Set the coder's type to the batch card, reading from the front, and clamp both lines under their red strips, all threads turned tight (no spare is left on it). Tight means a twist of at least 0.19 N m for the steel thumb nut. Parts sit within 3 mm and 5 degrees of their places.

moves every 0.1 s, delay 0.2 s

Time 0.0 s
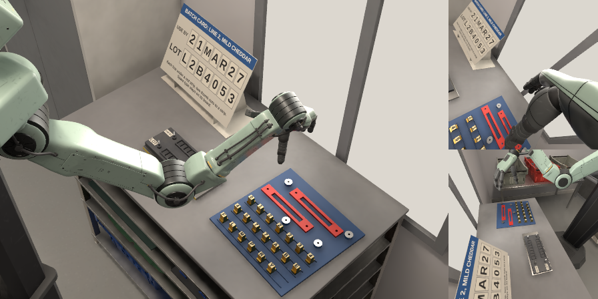C547 R540789526500600500541500591115t519487648i527625649m505626650r484626645e463779480

hold
Rm500498500
Ri497500500m500477498r500488501
Ri495500500m501448482r500451492
Ri493500499m502437455r502431465
Rm502456451r503443438
Rm502482466r504475447
Rm501496487
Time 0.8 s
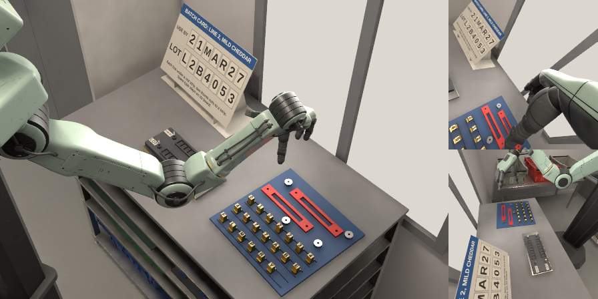C547 R540789526500600500541500591083t519487647i520622650m507557608r486553608e463779480

Rm500498492r500500492
Rm500500495
R500502500m500500496
R500508500e500508500
R500516500e500517500
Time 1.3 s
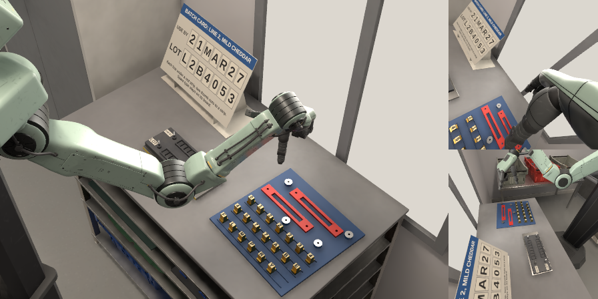C547 R540789526500600500541500591080t520487647i520621650m508552590r487548580e463779480

R500522500e500522500
R500526500e498523500
R500524500e498522500
R499521500e499521500
R499519500e500520500
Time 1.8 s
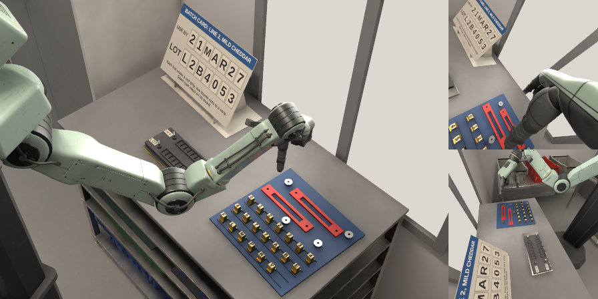C547 R540800526500600500541500591081t520487647i520621650m508552590r487548580e462791480

R500519500e500520500
R500519500e500520500
R500520500e500520500
R500517500e501519500
R500511500e503515501
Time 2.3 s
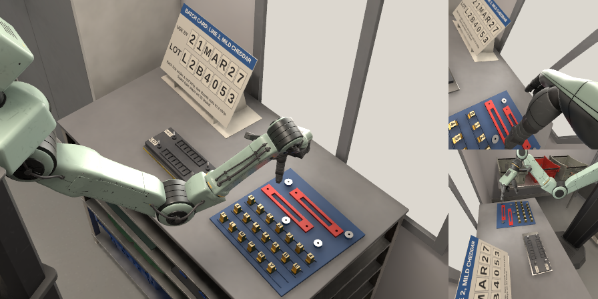C547 R540811526500600500541500591081t520487647i520621650m508552590r487548580e462802480

hold
hold
hold
hold
hold
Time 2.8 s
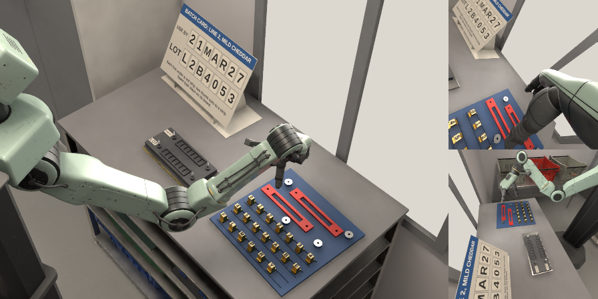C547 R540815526500600500541500591081t520487647i520621650m508552590r487548580e463805480

R498504499500502500500t500502500i500498500
R497509497500504500500t500506501i500495500
R494517493500508500500t500508501i500493500
R491525490500512500500t500510501i500495499
R490531488500514500500t500510500
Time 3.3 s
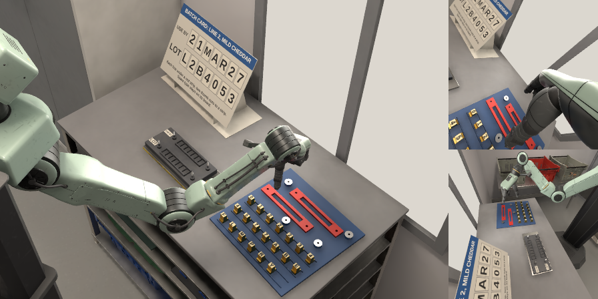C547 R539817525500600500546500589072t520491648i520613652m508552590r487548580e459809479

R489534487500516500500t500510500i500495499
R488535487500517500500t500510500i500493500
R487534487500516500500t500511500i500491500
R488532488499515500500t500511500i500490500
R490530489499514500500t500510500i500490500
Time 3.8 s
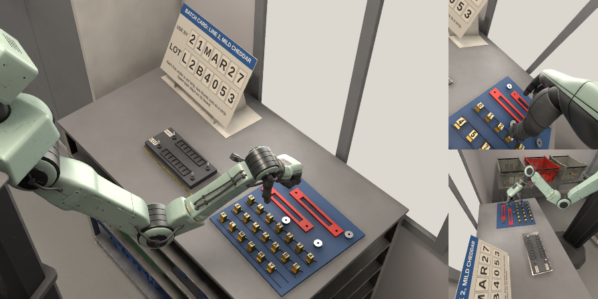C547 R533837517500600501572500570049t520509649i520602650m508552590r487548580e442823475

R492526491499511499500t500510500i500490500
R494522493500508499500t500509500i500490500
R496516496500505500500t500509500i500490500
R498510498t500509500i501489500
R499505500500501500500t500510500i500493500
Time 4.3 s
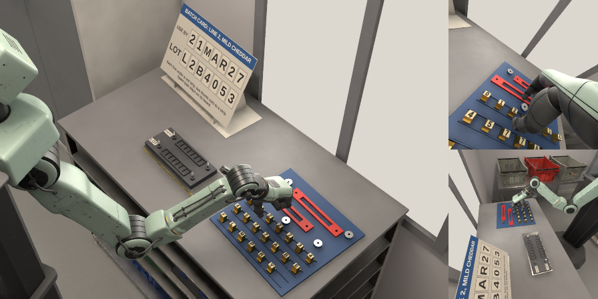C547 R529850512500600500584500555025t520525649i520586650m508552589r487548580e431830473

R500501500t500508500i500493500
Rt500507498i501489497m500500499r500500499
Rt500500499i500497500m500500501r499500500
Rt500499500m500500501r499500500
Rt500507498i501494498m500500499r500500498
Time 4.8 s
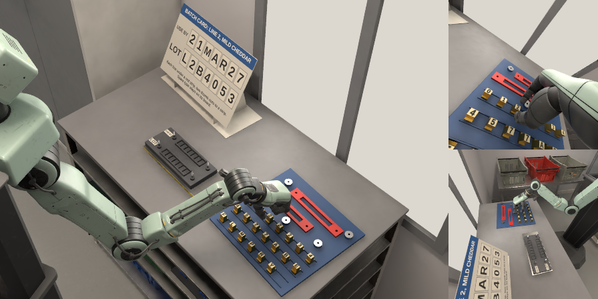C547 R528851512500600500584500554007t520536648i521573649m508552589r487548580e430830473

Rt500499501i500501500m500501500r501500500
R500500500t500498501i500502500m500501500
R500501500t500497501i499505501m500500501r500500501
R502504502
R503507503t500501500
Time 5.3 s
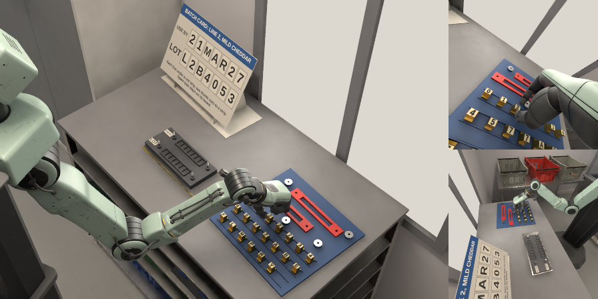C547 R529851512500600500584500554009t520535649i521575650m508553590r487548579e430830473

R503511502499499500500
R502514501
R500512501
R499507500
R500503500
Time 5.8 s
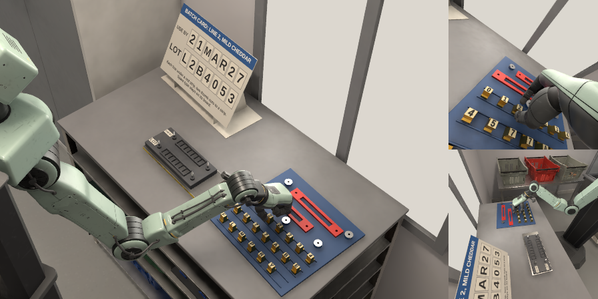C547 R530857513500600499584501555009t520536649i521575650m508553590r487548580e429830473

hold
hold
hold
Rt500503500i500498500
Rt500505500i501496500
hold
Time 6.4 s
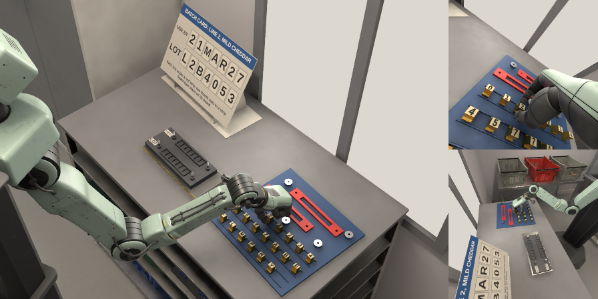C547 R530858513500600499584500555008t520537649i521575650m508553590r487548580e429831473

Rt500504500i501496500
Rt500504500i500496500
Rt500501500i500499500
Rt500505498i500496498m500500498r500500499
Rt500509497i501491497m500499496r500500496
R500497500t501510497i502490497
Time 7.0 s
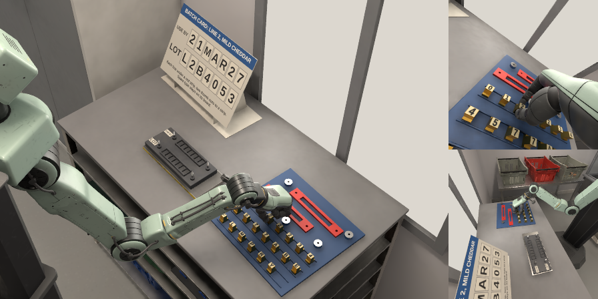C547 R530858513500600499584500555002t520541649i521571650m508553589r487548579e429831473

R500491500t501510497i502490497m500500496r500500496
R499481501t501511497m500500496r500500497
R497469503i501490497m500500496r500500497
R490463510501500501500m500500496r500501497
R482464519
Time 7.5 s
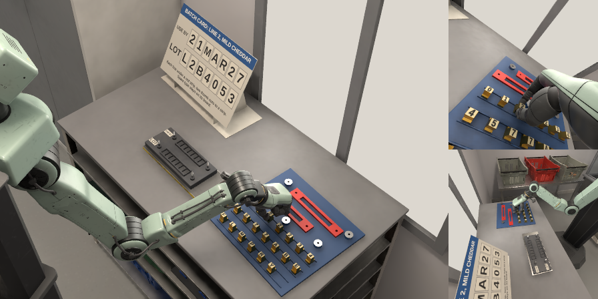C547 R529850514500600500584500555000t519542648i522570650m508552583r487549573e431830474

R474470527501500501500m500500496r500501497
R469479533502499502500
R466488536502499503500m500501497r500501497
R465493536502499503500
R465497536502499502500
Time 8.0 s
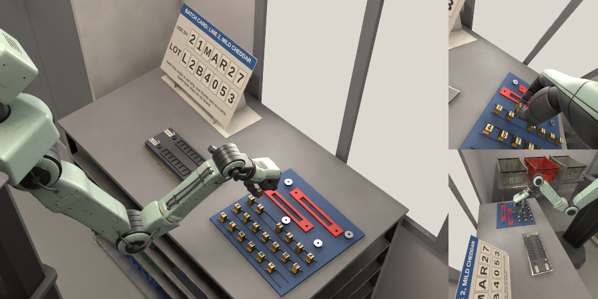C547 R517837527499600502583500555000t519543648i522571650m508552578r487550569e429829480

R464499537503499502500t502510497m500501499r500501499
R464499537503499502500
R465500536502499502500
R465500536502499503500
R465500537503499503500
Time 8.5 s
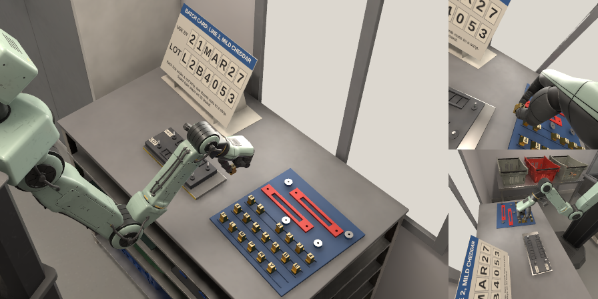C547 R497835548495600506583500556001t520543648i522571650m508554576r486551567e421832486

R465500536
R464501536502499502500
R464502536503499502500
R465503536503499502500
R467505535503499502500
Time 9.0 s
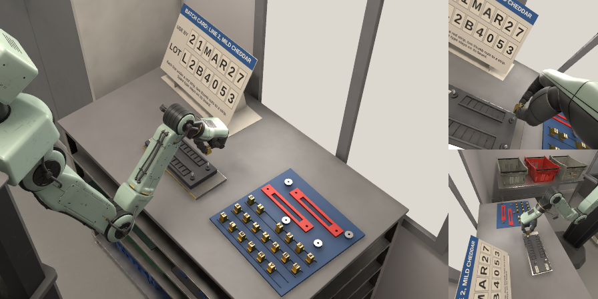C547 R478836568492599510582501558001t520543648i522571650m508554576r486551567e414832492

R469507533502500502500
R473509527502500502500
R480512521502499501500
R487512513
R494510506501500501500
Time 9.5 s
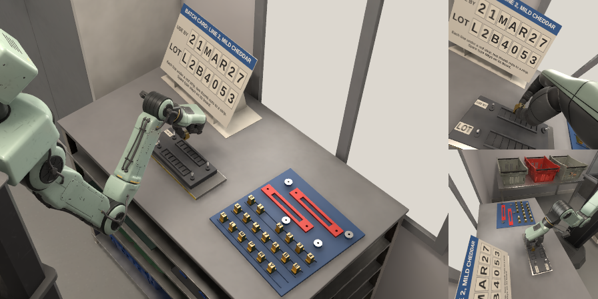C547 R460841587488598513581502558001t520543648i522571650m508554576r486551567e408832496

R498507502
hold
hold
hold
hold
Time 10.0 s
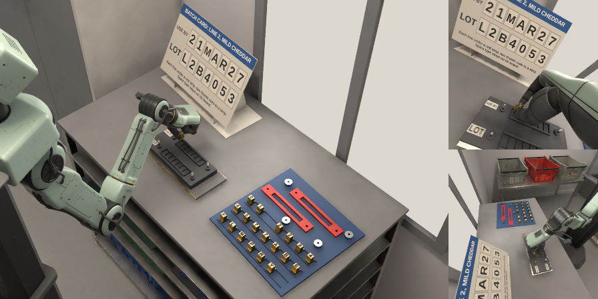C547 R458844589488598514581502558001t520543648i522571650m508554576r486551567e407832495

hold
R499505498501500499500
R499511498502500498500
R499513499
R499513500
R499510501
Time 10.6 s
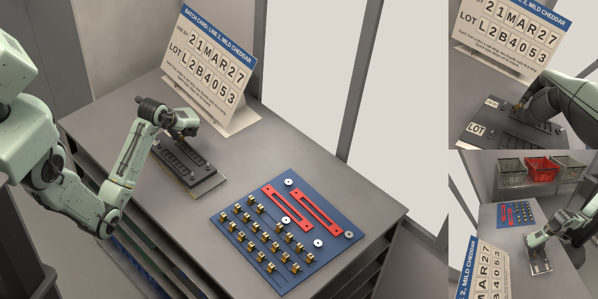C547 R458848588489598516581499559001t520543648i522571650m508554576r486551567e405834492

R500505500
R501502499499501499500
R501501499498501498500
R499501501495500496500
R498502502493500494500
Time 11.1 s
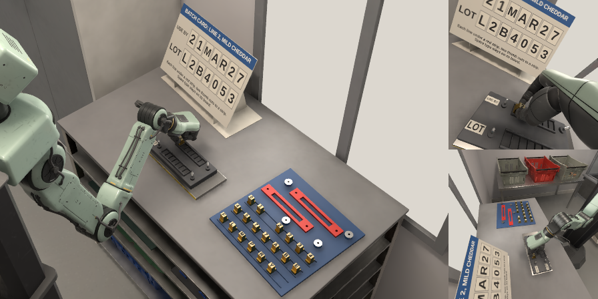C547 R458851588492599514582499558001t520543648i522570650m508554576r486551567e404834492

R496502504492500493500
R496502504492500493500
R497501502494500495500
R499500501
hold
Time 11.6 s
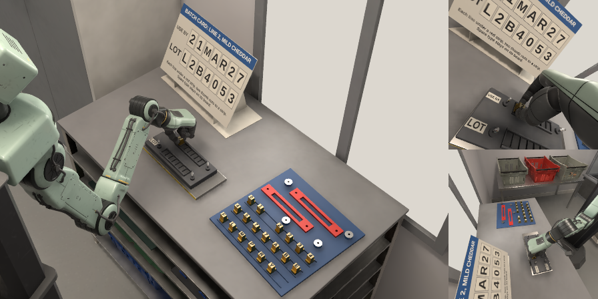C547 R457852589502600501581498558001t520543648i522571650m508554576r486551567e403833496

hold
hold
Rt501505499i501494499
Rt500501500i500499500
Rt500499500i500501500
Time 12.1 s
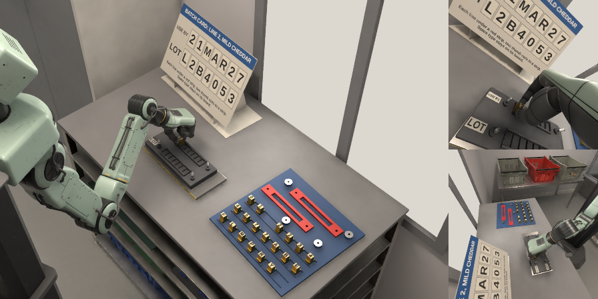C547 R457852589502600501581498558001t520542648i522571650m508554576r486551567e403833497

hold
Rt500499500i500501500
Rt500499500
Rt500496500i499504500
Rt500497500i499504499
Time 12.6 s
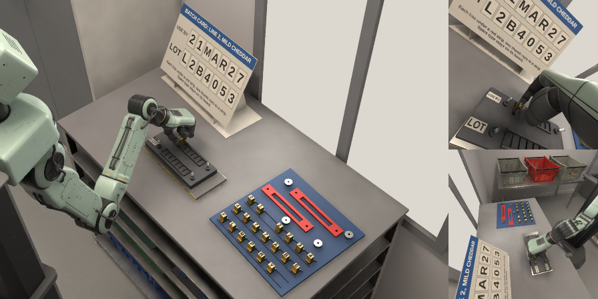C547 R457852589502600501581498558004t520540649i522573650m508554576r486551567e403833497

Ri499502500m500500502r500499502
R500498500t500499500m500501504r500498506
R500492500t500499500m500500506r500497508
R501486499m500498509r500498508
R508480492t500499500r500499506
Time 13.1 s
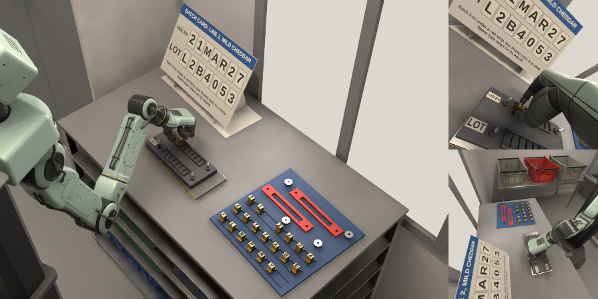C547 R457850589502600501581498558009t520537649i521576651m508555580r487549573e403833497

R516476484m500500503
R525479473500500501500m500500503r500500502
R533486465
R537492461499501501500
R538496460i500501500m500500501
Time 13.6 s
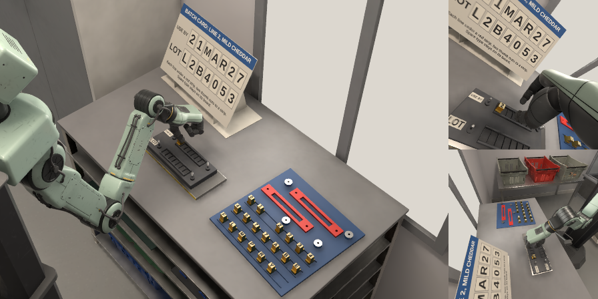C547 R470839576501600501581498558009t519536649i521576651m508552589r487548579e408832496

R538498460
R538499460500501500500
R538500461
R538500461499501500500
R538501460
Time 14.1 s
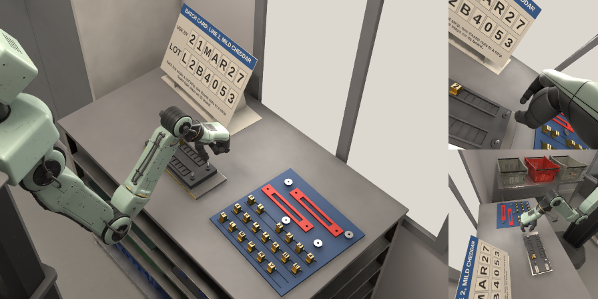C547 R491839553500600501582499557009t519536649i521577651m508552589r487548579e415833487

R538502460499501500500
R538503461
R538505461500502500500
R536511463
R532515466
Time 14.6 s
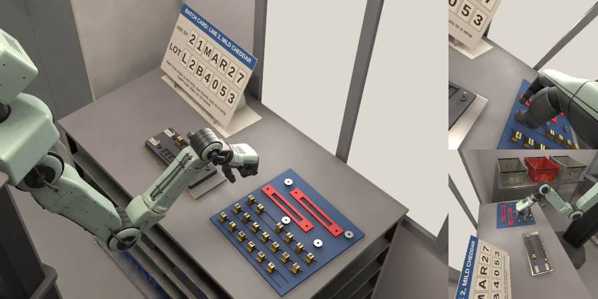C547 R509840534500600501583500556009t519536649i521577651m508552589r487548579e424832481

R524519474499501499500
R515521484
R507518492
R502512497
R500506500
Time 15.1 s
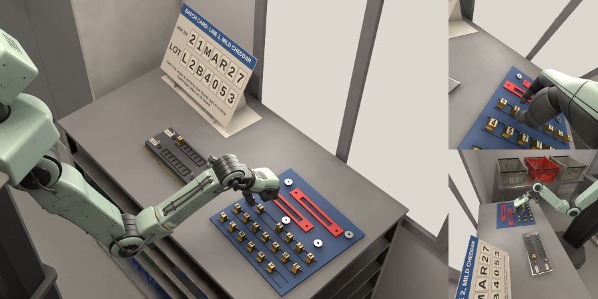C547 R521851521500600500584500555009t519536649i521577651m508552589r487548579e426832476

hold
hold
hold
hold
R503503502
R505506504500499500500
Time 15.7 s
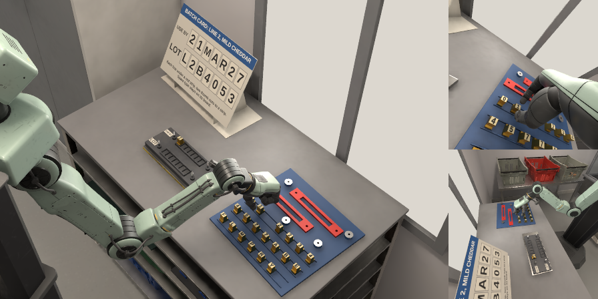C547 R521852521500600500584500554009t519536649i521577651m508552589r487548579e425832476

R504511504
R503514502
R501512501
R500507500
R500504500
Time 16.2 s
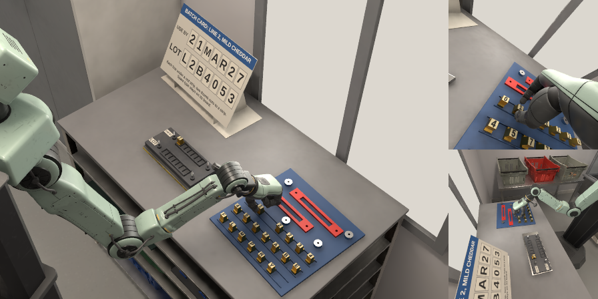C547 R523857522500600500583500555009t519536649i521577651m508552589r487548579e425832476

hold
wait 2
Rt500503500i501495500
Rt500505500i501494500
Ri501493500
Rt500504500i501494500
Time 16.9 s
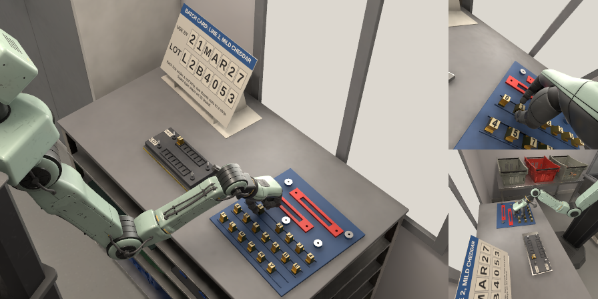C547 R523858522500600500583500555005t520539649i521573651m508552589r487548579e425832476

Rt500500499i500497500
Rt500504499i500495498
Rt501509497i501491496m500500496r500500497
Rt501513497i502489496r500500496
R499496500m500500496
